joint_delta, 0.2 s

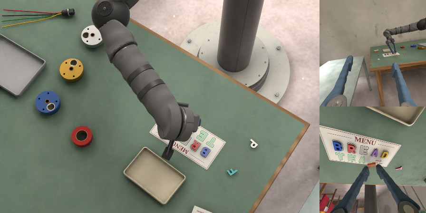R joints 60 56 -63 75 -135 132 -1, 475 -415 860, -39 23 -89, -51 -86 0, 23. L joints -7 59 -18 140 79 -16 141, 416 105 1029, 56 -83 -7, -80 -51 -32, 124. Camera 1026 -619 2265, -39 10 -91, 33 94 -4

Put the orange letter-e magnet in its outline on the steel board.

R562473418468471519364490 L501501499500501501499500
